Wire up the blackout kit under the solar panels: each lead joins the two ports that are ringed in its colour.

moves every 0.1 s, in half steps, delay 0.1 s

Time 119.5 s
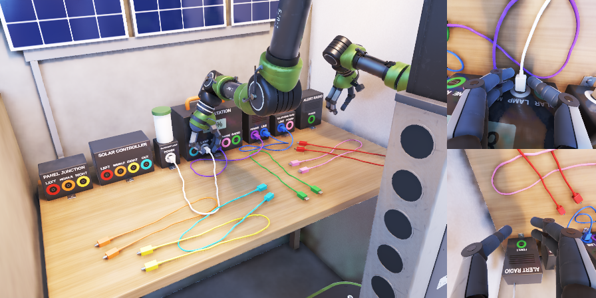C526 R602612553492599515412500453031t500476645i512523646m488523647e643565467 L481635525506599511410510457023t500519644i512479647m488479646e528562448

Lt500502501
Lt500502501
hold
L502496498t500503500i500498500m500498500
L506482493500502500500
L512466482500506500500t500502500
L528456463500518502500
L544454444500534502500
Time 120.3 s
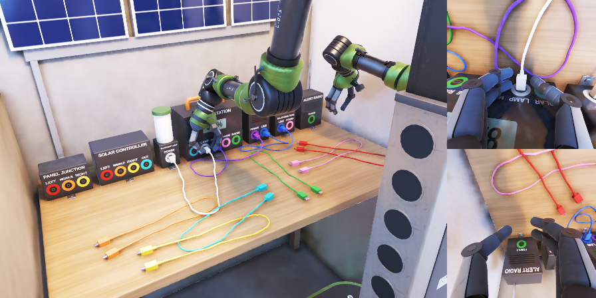C526 R602612553492599515411500453031t500476645i512523646m488523647e643565467 L481633524506599511410510458029t500524645i512478647m488477647e529562447

L566464417497552504500
L579476402497566504500
L590488390497576505500
L594494387499580506500
L595496385501582506500
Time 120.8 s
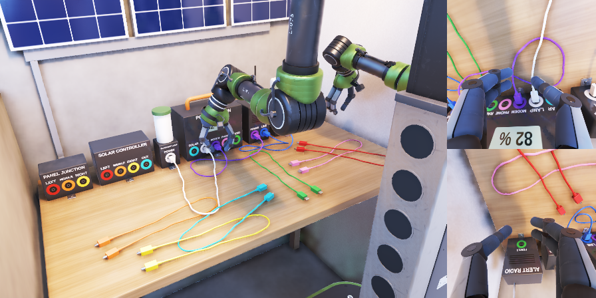C526 R602612553492599515412500453031t500476645i512523646m488523647e643565467 L494627509507599508401508491030t500524645i512477647m488477647e539566426

L595498385501582504500
L595498385503582505500
L594500387503580505500
L587502395503572505500
L576508409504564503500
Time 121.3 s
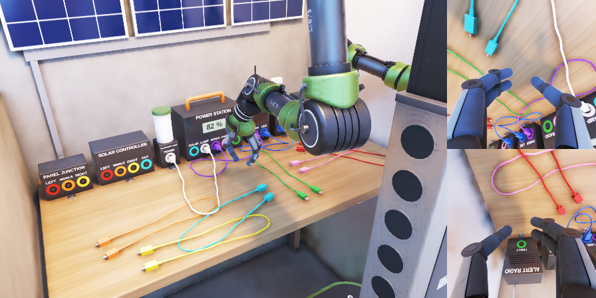C526 R602612553492599515412500453031t500476645i512523646m488523647e643565468 L513626486506600504411503546030t500524645i512477647m488477647e548560393

L557516432502548502500
L538524453502532500500
L522520474502518500500
hold
hold
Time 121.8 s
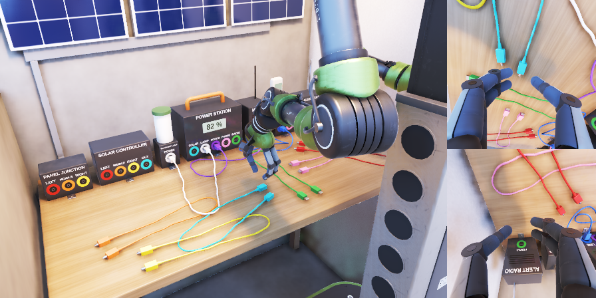C526 R602612553492599515411500453031t500476645i512523646m488523647e643565468 L524629472505600504431501572030t500524645i512477647m488477647e548552376

hold
hold
hold
L500500498
L501500496
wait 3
